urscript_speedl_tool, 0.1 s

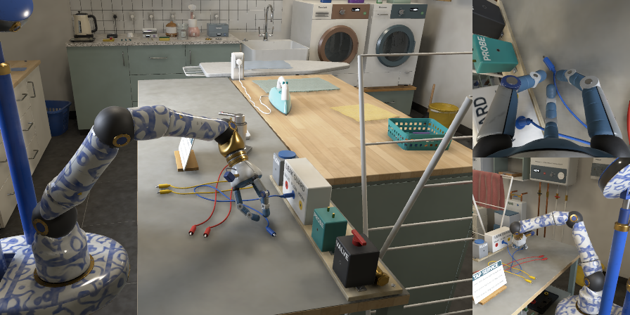R 79 593 967, 42 73 -54, -44 69 58, 19, tips 0 -18 147, 15 9 147, -15 9 147. Base. Camera 634, 1 41 91, 100 -2 0

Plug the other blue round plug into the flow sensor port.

speedl(in_tool([0.002, -0.013, 0.088, 0.00, -0.04, -0.04]), a=5)
rq_move(220)
set_thumb([0.000, 0.000, 0.000])
set_index([0.000, 0.000, 0.000])
set_middle([0.000, 0.000, 0.000])
set_base([0.000, 0.000, 0.00])
